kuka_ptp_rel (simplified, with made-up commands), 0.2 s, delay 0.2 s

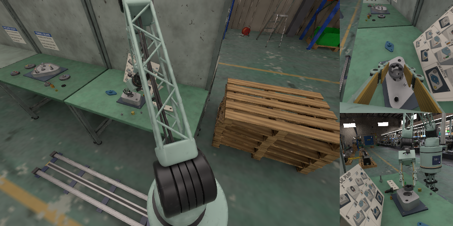R joints 50 53 111 140 33 15, 719 -638 131, 67 -26 -69, -38 -93 -2, 57. Torso joints 228. Base. Camera 11 135 859, 27 -64 -72, -92 -38 0

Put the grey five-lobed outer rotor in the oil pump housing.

PTP_REL {A1 -0.02, A2 0.40, A3 -0.20, A4 0.38, A5 0.04, A6 -0.26}
GRIP(47.0)
